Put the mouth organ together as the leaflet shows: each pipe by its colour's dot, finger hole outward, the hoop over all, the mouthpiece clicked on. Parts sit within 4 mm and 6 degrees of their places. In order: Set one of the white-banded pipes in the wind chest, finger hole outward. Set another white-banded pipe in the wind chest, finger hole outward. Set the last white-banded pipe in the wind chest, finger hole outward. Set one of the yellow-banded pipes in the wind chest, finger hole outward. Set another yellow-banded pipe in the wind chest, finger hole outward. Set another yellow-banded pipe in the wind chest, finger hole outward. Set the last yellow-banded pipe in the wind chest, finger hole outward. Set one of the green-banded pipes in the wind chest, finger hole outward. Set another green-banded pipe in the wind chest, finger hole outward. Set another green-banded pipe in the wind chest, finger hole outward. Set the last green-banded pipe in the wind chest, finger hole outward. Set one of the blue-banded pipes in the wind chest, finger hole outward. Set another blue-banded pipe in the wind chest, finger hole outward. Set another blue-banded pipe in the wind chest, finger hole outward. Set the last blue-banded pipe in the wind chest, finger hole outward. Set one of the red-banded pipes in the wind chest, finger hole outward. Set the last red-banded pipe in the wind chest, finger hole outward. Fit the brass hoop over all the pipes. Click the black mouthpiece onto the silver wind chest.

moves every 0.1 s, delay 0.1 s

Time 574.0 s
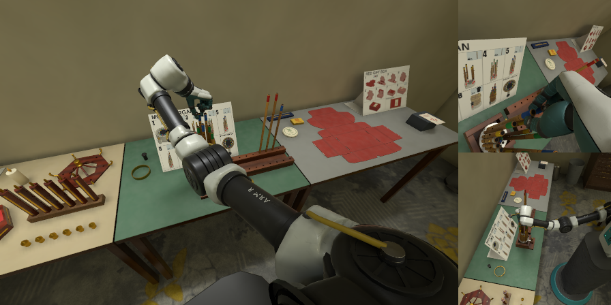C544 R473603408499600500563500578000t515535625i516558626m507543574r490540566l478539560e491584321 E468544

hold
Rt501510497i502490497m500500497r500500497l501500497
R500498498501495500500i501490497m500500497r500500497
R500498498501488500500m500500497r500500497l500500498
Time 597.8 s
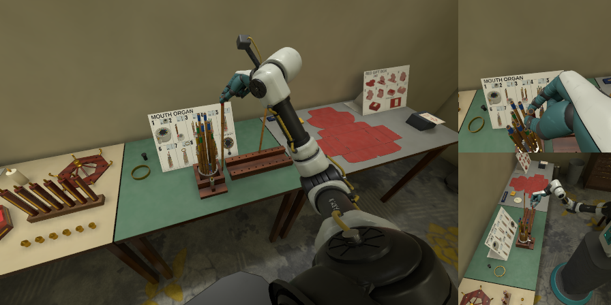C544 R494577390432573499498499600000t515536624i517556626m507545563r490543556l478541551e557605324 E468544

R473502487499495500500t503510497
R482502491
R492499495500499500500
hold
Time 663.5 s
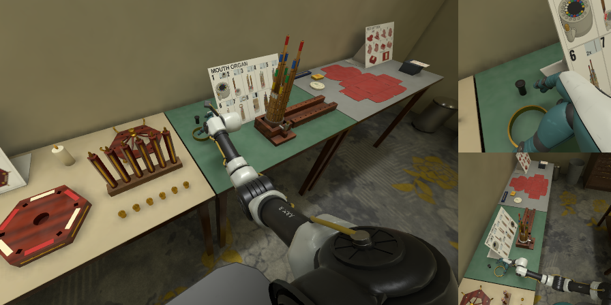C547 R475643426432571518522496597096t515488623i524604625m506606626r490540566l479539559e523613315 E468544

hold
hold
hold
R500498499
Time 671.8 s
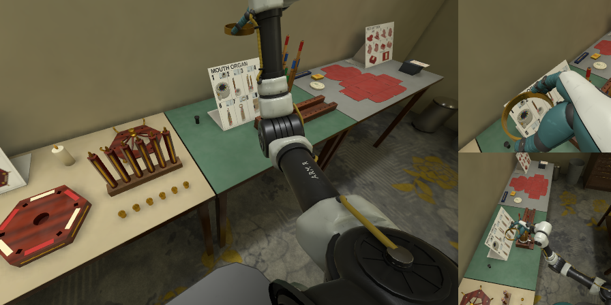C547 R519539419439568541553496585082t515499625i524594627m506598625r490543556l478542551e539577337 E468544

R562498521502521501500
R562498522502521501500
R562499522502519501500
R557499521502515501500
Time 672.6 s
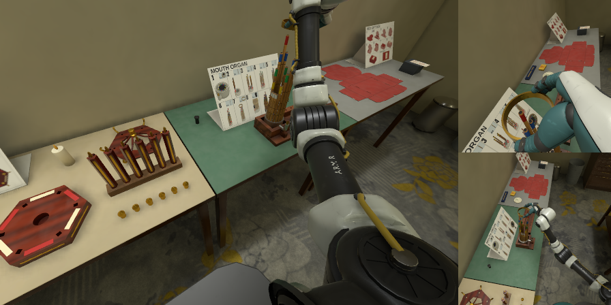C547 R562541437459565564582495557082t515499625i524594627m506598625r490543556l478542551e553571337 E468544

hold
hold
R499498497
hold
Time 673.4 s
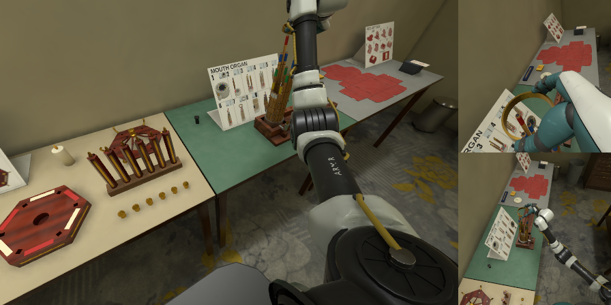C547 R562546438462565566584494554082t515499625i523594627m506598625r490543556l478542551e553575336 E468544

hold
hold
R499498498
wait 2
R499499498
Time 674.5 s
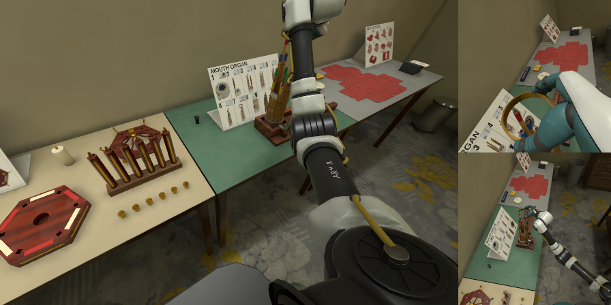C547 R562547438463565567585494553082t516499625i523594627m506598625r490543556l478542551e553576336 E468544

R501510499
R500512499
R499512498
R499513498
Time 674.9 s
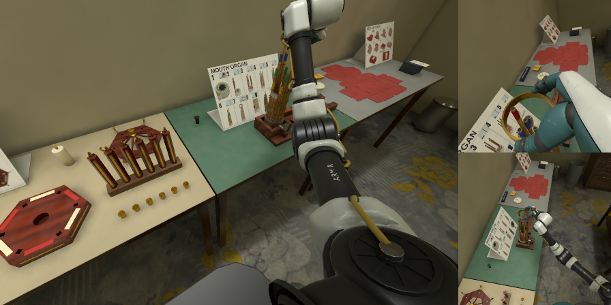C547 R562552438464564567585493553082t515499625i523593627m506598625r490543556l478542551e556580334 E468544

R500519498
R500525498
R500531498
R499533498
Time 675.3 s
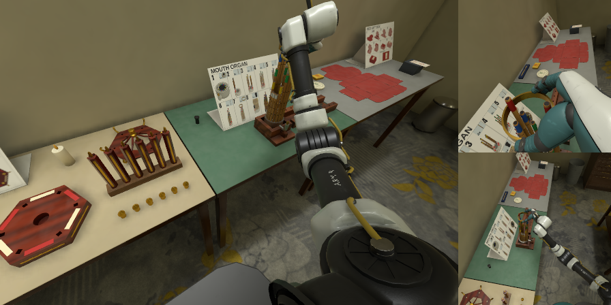C547 R562561438464564567585493553082t515499625i523593627m506598625r490543556l478542551e560586331 E468544

R499535498
R500534498
R500534498
R500534498
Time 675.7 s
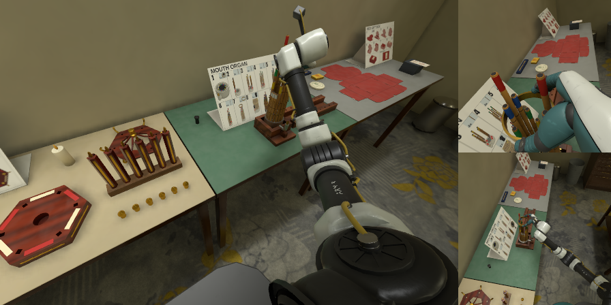C547 R562575438464564567585493553082t515499625i523593627m506598625r490543556l478542551e566594326 E468544

R500534498
R500534498
R499534498
R499532498
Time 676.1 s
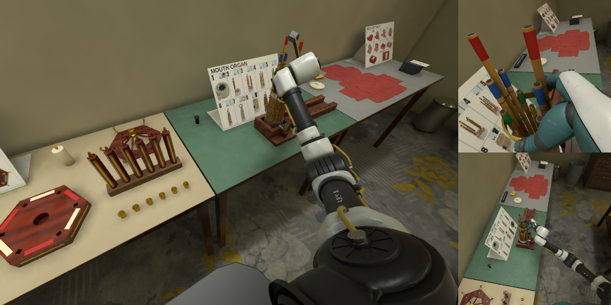C547 R562589438463564567585493553082t515499625i523593627m506598625r490543556l478542551e569600321 E468544

R499528498
R500523498
R500519498
R500517499
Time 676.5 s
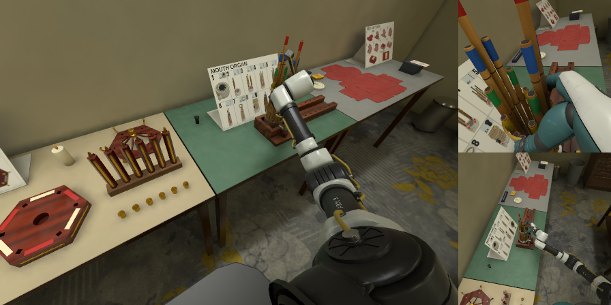C547 R562601438463564567585493553082t515499625i523593627m506598625r490543556l478542551e569603318 E468544

R499516499
R499515498
R499509498
hold
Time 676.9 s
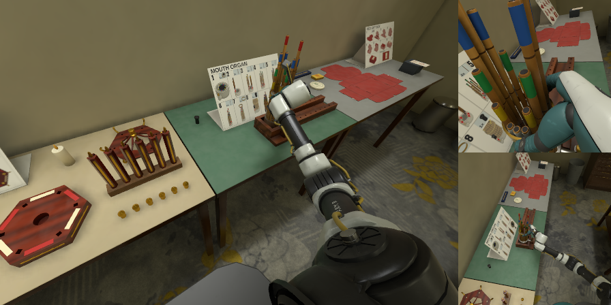C547 R562608438463564567585493553082t515499625i523593626m506598625r490543556l478542551e569606316 E468544

hold
Rt500508501m500492500
Rt500503500m500497500
Rt500499500i500501500m500501500
Rt500497500i500502500m500503500
Rt500496500i500503500m500505500
Rt500491499i500507499m500507500r500498504l500498504
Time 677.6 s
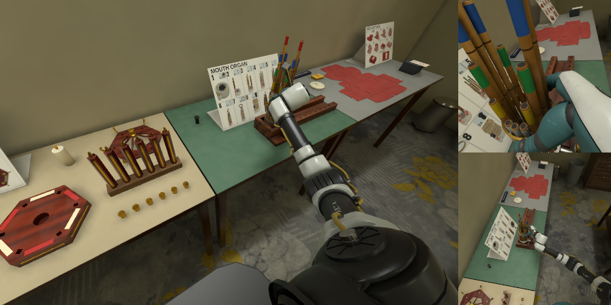C547 R562608438463564567585493553087t515496625i523595626m506600625r490543556l478542551e569606316 E468544

Ri500508499r500499503l500499503
Ri500507498r500498506l501498506
Rr500500504l500500503
Ri500503499m501500500r500500504l500500503
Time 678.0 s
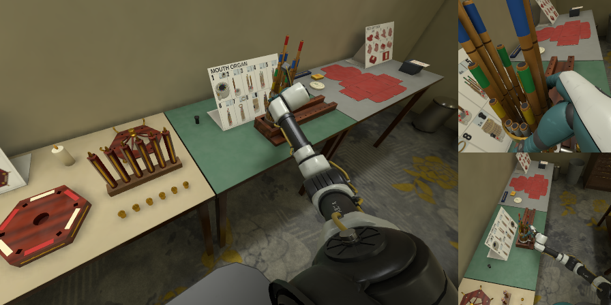C547 R562608438463564567585493553096t515488623i523602625m506606625r490541561l478540556e569606316 E468544

Rr500500502l500500502
Rr500500502
Rr500500502
Rl501500501
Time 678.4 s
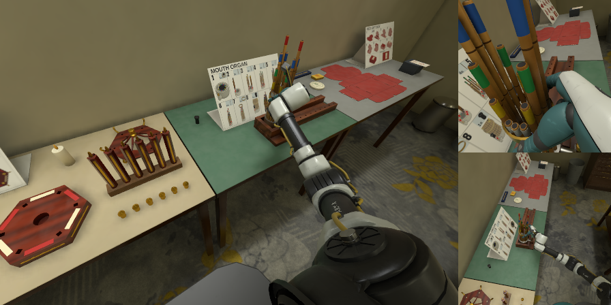C547 R562608438463564567585493553096t515488623i524605624m507606625r490541565l478540558e569606316 E468544

R501498496r500499501
R508498486
R516498475l500499501
R520497468
R520497466
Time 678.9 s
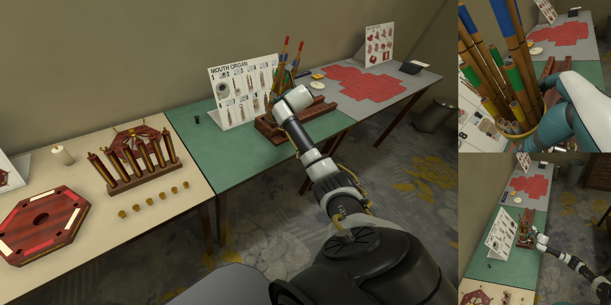C547 R566608432464564567585493552096t515488623i524605624m507606625r490540566l479539559e582604309 E468544

R514498468t500508501i500491501m500492500
R499503471t500511501i500488501m500488500
R481510473499498501500t500514501i500488500m500488500
R463518472498496501500t500512500i500489500m500488500
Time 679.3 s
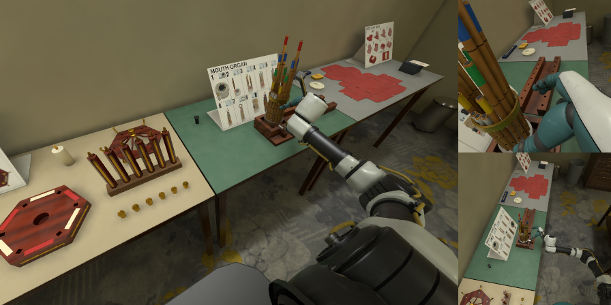C547 R568609421464564568585493553083t515497624i523594626m507597625r490540566l478539560e598594302 E468544

R450523471497494500500t500512500i500489500m500488500
R441526474497493500500t500513500i500489500m500488500
R437525479497492500500t500501500i500499500m500496500
R434525484497491500500t500505500i500499500m500498500r500500499l500500499
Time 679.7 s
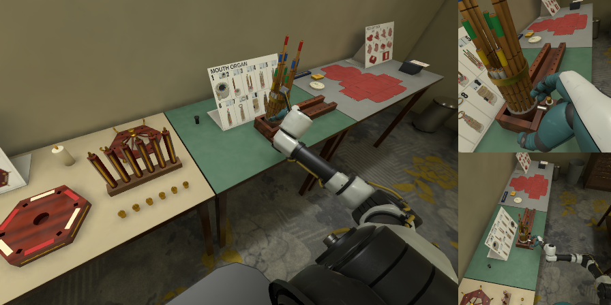C547 R549619410458566562580495559054t515513625i523581626m507582625r490540566l478539560e585613297 E468544

R432525488497491500500t500503500i500495500m500495500r500500501l501500500
R432524493497492500500i500495500r500500501
R431524497497492500500t500500499i501500500m500499500
R432523501497493500500t500506499i500498499m500498499r500500499l500500499
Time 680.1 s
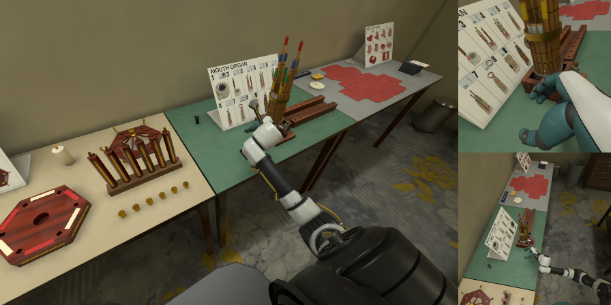C547 R523629406452569554573498568048t515515625i523578626m507577625r490540566l479539560e555629294 E468544

R433522505497494500500t499500500i500499500m500499500l499500500
R440518509498496500500t500504500i500496500m500497500l500500499
R451516512t500499500i500499500m500499500l500500501
R467515511r500500501
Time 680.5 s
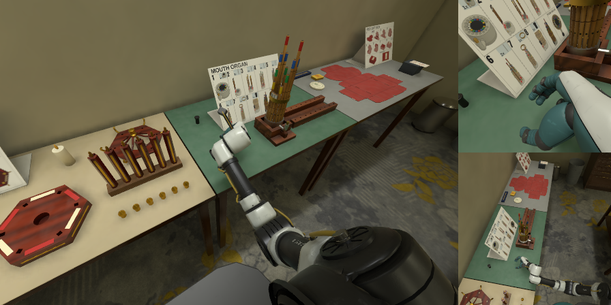C547 R498638408448571548568500573043t515518624i524576625m507576625r490540566l479539559e531629295 E468544

R481513508m500501500
R492507504
hold
hold
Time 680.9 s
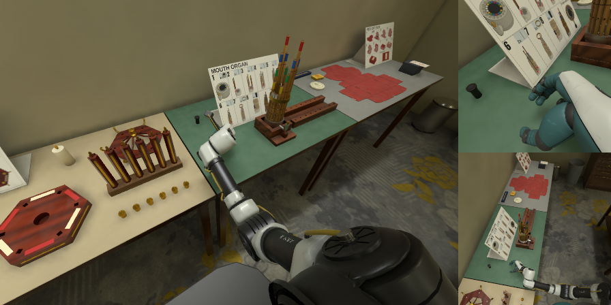C547 R491643411448571548568500573044t515517624i524576625m507576625r490540566l478539560e526628296 E468544

hold
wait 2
R501498499
hold
R501498499
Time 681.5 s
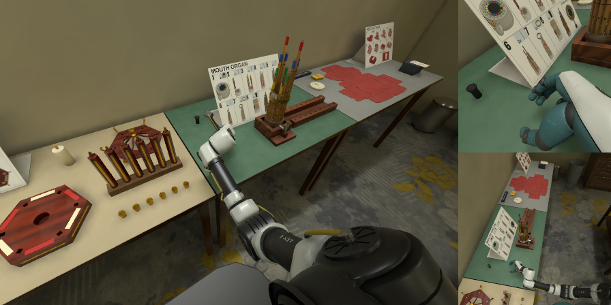C547 R491643412448571548568500573044t515517624i524576625m507576625r490540566l478539560e526628296 E468544

hold
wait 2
B504500500
B514501500
B525502499
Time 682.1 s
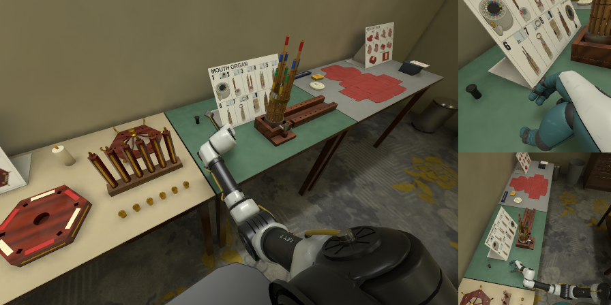C547 R491643412448570548568500573044t515517624i524576625m507576625r490540566l478539560e525628298 E468544

B533502499
B537502499
B536502500
B528502500
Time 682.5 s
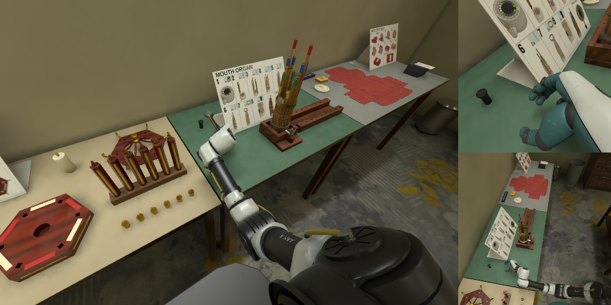C547 R491643412448571548568500573044t515517624i524576625m507576625r490540566l478539560e525628297 E468544

B516501500
hold
hold
hold
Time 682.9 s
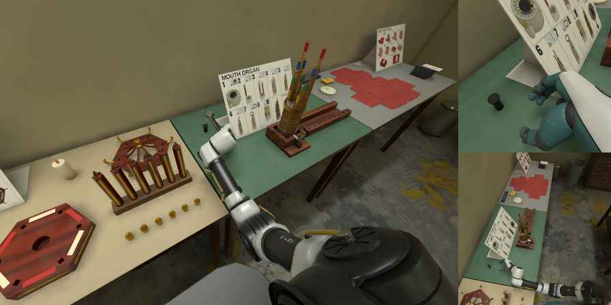C547 R492643410448571548568500573044t515517624i524576625m507576625r490540566l478539560e528628294 E468544

hold
hold
hold
hold
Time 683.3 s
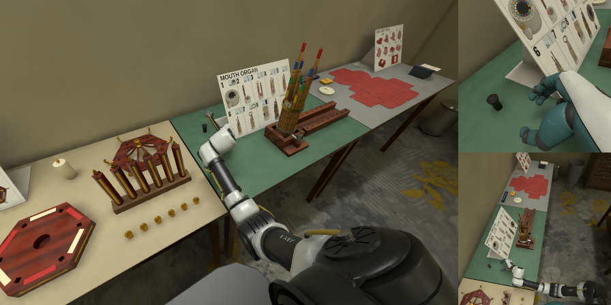C547 R491643412448571548568500573044t515517624i524576625m507576625r490540566l478539560e526628296 E468544

hold
hold
hold
hold
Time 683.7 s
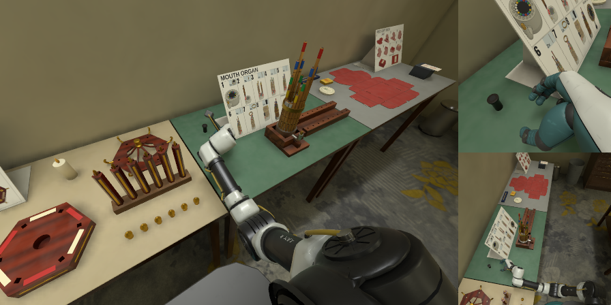C547 R491643412448571548568500573044t515517624i524576625m507576625r490540566l478539560e526628296 E468544

R492498511
R484498524
R476497536
R474498539
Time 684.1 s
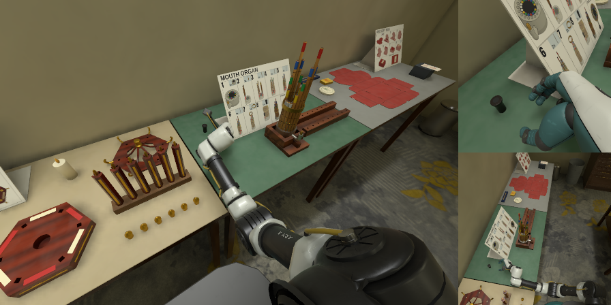C547 R487643418448571548568500573044t515517624i524576625m507576625r490540566l478539560e521622303 E468544

R477498536
R482498527
R490497514
R495497504
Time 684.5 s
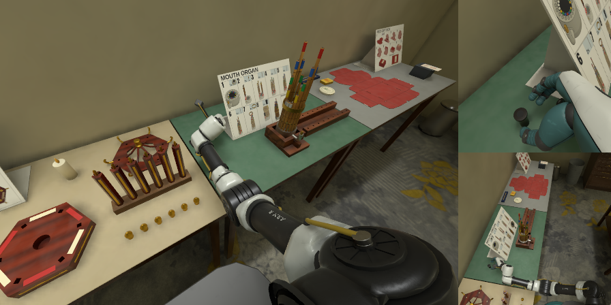C547 R479643431448571548568500573044t515517624i524576625m507576625r490540566l478539560e513610313 E468544

hold
hold
hold
hold
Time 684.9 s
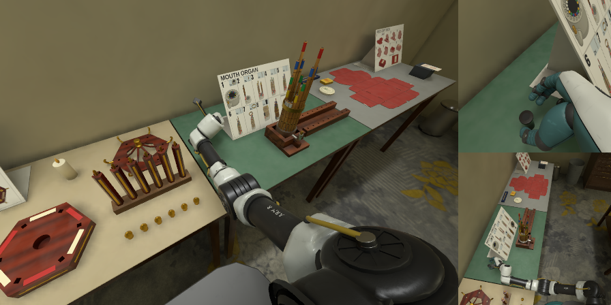C547 R479643431448571548568500573044t515517624i524576625m507576625r490540566l478539560e513610314 E468544

R496505502
R493512505
R493517505
R496516503
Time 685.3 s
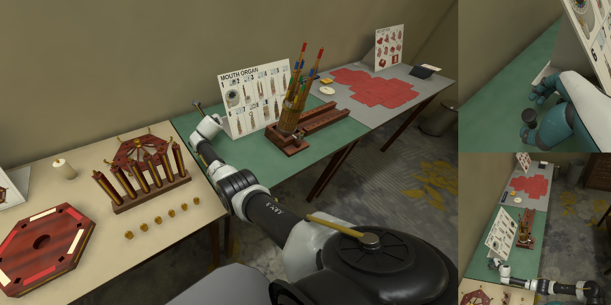C547 R477648433448571548568500573044t515517624i524576625m507576625r490540566l478539560e511605316 E468544

R498515500
R500511499t500505500i500495500m500495500
R500507498
Ri500496500m500495500
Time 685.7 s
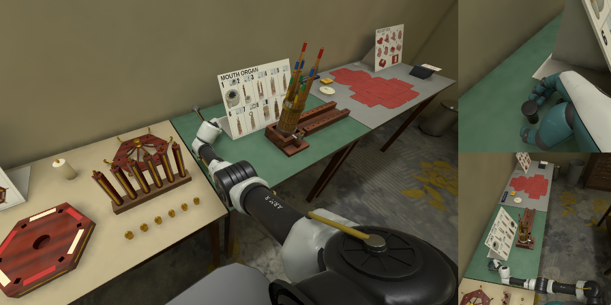C547 R476653434448571548568500573037t515520624i524572625m507573625r490540566l478539560e510601319 E468544

Rt500503500i500496500m500495500
Rt500503500i500496500m500495500
Rt500503500i500496500m500495500
Rt500503500i500496500m500495500
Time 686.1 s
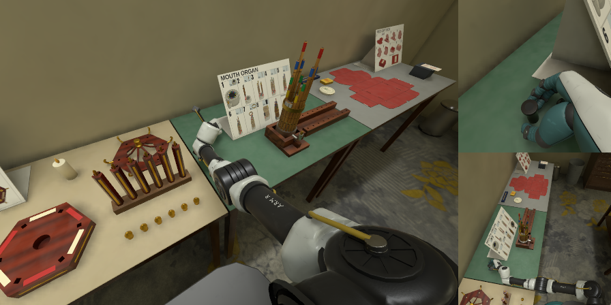C547 R476654434448571548568500573028t515524624i524567625m507567625r490540566l478539560e510601319 E468544

Rt500503500i500496500m500495500
Rt500503500i500496500m500495500
Rt500503500i500496500m500495500
Rt500504500i500496500m500495500
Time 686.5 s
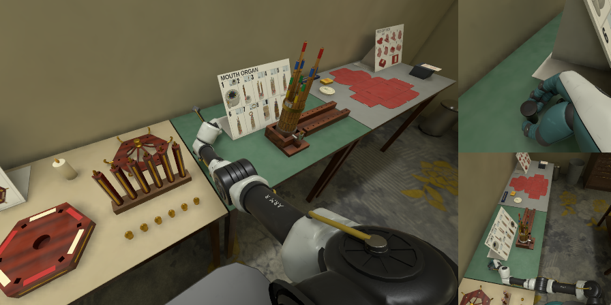C547 R476654434448571548568500573019t515527624i524562625m507560625r490540566l478539560e510601319 E468544

Rt500504500i500495500m500495500
Rt500499500i500495500m500500499
Ri500495500m500500499
Rt500505499i500499499m500497499r500500499l500500499
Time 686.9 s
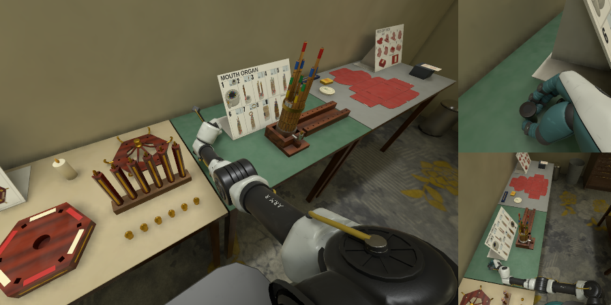C547 R476654434448571548568500573017t515526624i524558626m507559625r490540566l478539560e510601319 E468544

Rt501512498i499498499m499494499r500500498l501500498
Ri499499499r500500497l501500497
Rt501511498i499497499m499495498r500500497
R501496497t500510497i499495498m500494497r500500497l501500497
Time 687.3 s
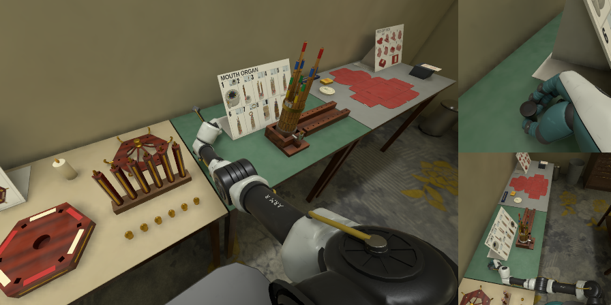C547 R476654434448571548568500573014t516529624i524559626m506558626r490540563l479539557e510601319 E468544

R502486496t500510497r500500497
R504475495t500511497r500500497l501501498
R507466492r500500497l500500498
R511463487m500494497l500500498
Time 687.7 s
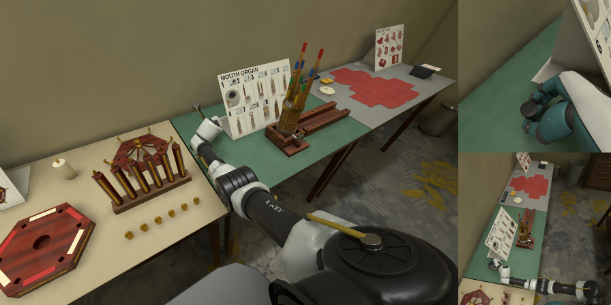C547 R478646433448571548568500573014t515529624i524558625m506557625r490540560l479539554e512607315 E468544

R513461484500501500500t500512497r500501497l500500498
R517459481500502500500t500514496i499495498m499493497l500501498
R525456476500504499500t500515496m499492497
R535455471500507499500r499501499l500501499
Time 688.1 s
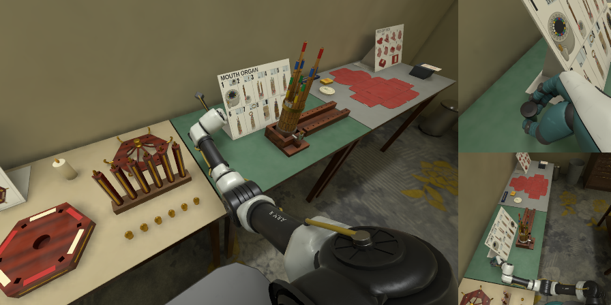C547 R485631425449571549570500571014t515529624i523558625m506557625r491541557l479540552e517616309 E468544

R547463468500512500500l500501499
R556475466500516500500
R562488465500519500500i499494498m500491496r500502499l500501499
R564494466500521500500
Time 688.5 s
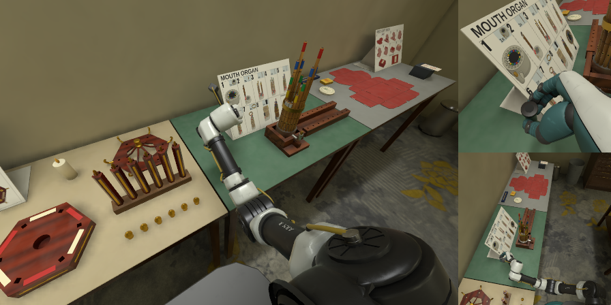C547 R506621413459571558582500557014t515530624i523558625m506558626r490542556l478541551e529624303 E468544

R564497469500522500500
R565497471500522499500
R567498475500522499500
R568498478501522499500
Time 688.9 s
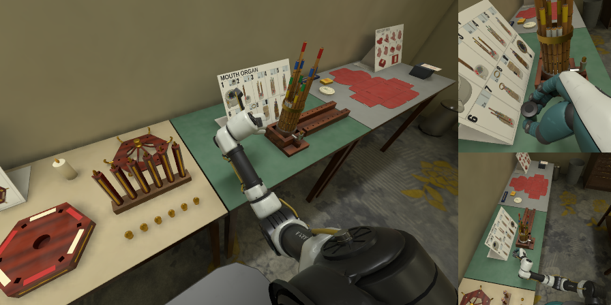C547 R531621402477571567595500532014t515529624i524558625m507558626r490543556l478542550e546628298 E468544

R568498480501522500500
R569498482500522500500
R569497485500521500500
R569497488500519499500
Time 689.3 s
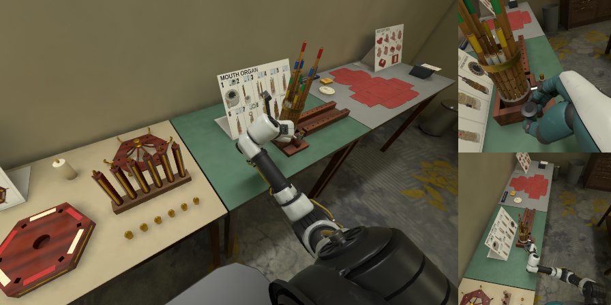C547 R559621396497571571600501504014t515529624i524558625m507558626r490543556l478542550e568623297 E468544

R564497495500513499500
R555499501500508499500
R537505507
R520510509
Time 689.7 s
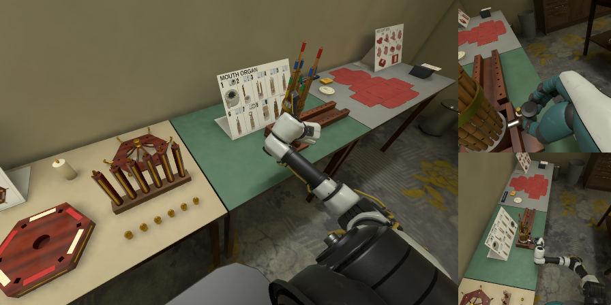C547 R580622396506570571600500491014t515529624i524558625m507558626r490543556l478542550e590608297 E468544

R507508507
hold
hold
Rt501514496i499495499m499490495
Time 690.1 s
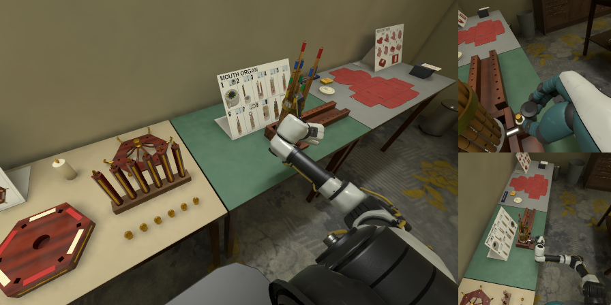C547 R583624398507571570600500491014t515529624i524558625m507558626r490543556l478542550e590608297 E468544

hold
R501498505498500500500
R503498513496500501500
R503499519494500501500
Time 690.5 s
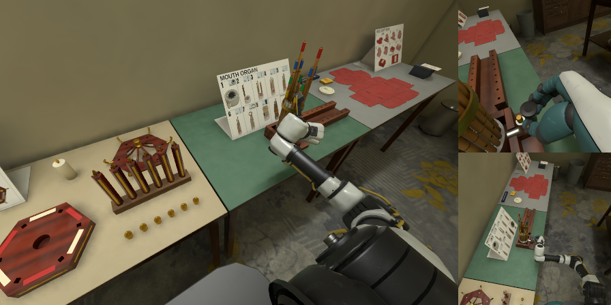C547 R583624400506572569600500491014t516529624i524558625m507557625r490543556l478542550e588609299 E468544

R503501519494500501500
R502501514495500500500
hold
hold
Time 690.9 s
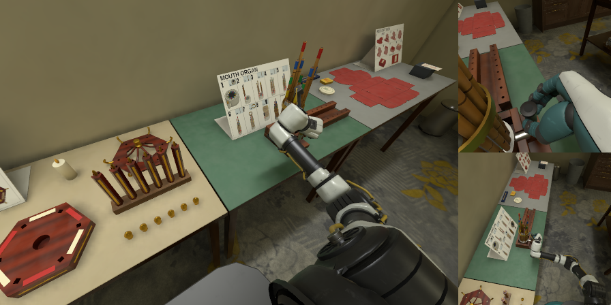C547 R584625406506577563600500491014t516529624i524558625m507557625r490543556l478542550e581610304 E468544

R499498498
hold
R499499499501500500500
R499500499503500499500
